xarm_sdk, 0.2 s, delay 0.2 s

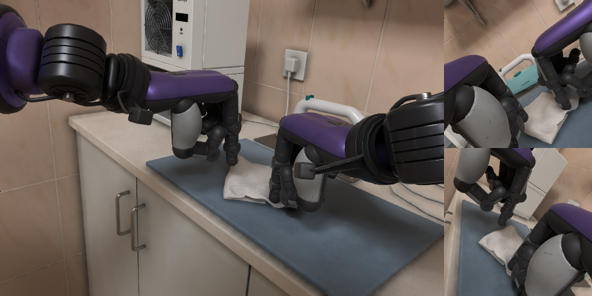R 794 -336 873, 36 21 -91, 87 26 41, 0, tips 37 77 141, 30 83 218, 11 76 130, -17 70 116, -39 68 105. L 840 -234 922, 31 -37 -88, -66 58 -48, 0, tips 36 -77 140, 30 -84 218, 11 -76 130, -18 -70 116, -39 -68 105. Camera 169 -255 1204, 93 5 -37, 8 -99 7
right.set_servo_cartesian([793.7, -335.6, 873.2, 155.7, -5.2, 108.9])
right.set_gripper_position(0)
right.move_thumb(36.6, 76.9, 140.5)
right.move_index(30.2, 83.1, 217.7)
right.move_middle(11.2, 76.3, 129.7)
right.move_ring(-17.5, 70.2, 115.9)
right.move_little(-39.0, 67.6, 104.6)
left.set_servo_cartesian([839.6, -233.7, 922.5, -151.3, -3.5, -133.6])
left.set_gripper_position(0)
left.move_thumb(36.4, -77.1, 140.4)
left.move_index(30.0, -84.2, 218.1)
left.move_middle(11.0, -75.8, 130.0)
left.move_ring(-17.8, -69.9, 115.7)
left.move_little(-38.6, -68.2, 104.7)

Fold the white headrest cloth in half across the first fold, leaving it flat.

right.set_servo_cartesian([795.2, -322.9, 871.2, 155.7, -5.2, 109.0])
right.move_thumb(37.2, 77.0, 140.3)
right.move_index(30.2, 84.1, 217.7)
right.move_middle(11.2, 76.2, 130.4)
right.move_ring(-17.4, 70.2, 116.4)
right.move_little(-39.3, 67.5, 104.4)
left.set_servo_cartesian([839.8, -233.8, 922.3, -151.3, -3.5, -133.6])
left.set_gripper_position(2)
left.move_thumb(36.4, -77.2, 140.3)
left.move_index(29.9, -84.1, 218.4)
left.move_middle(11.0, -75.8, 129.9)
left.move_ring(-17.7, -69.9, 116.1)
left.move_little(-38.5, -68.3, 104.6)
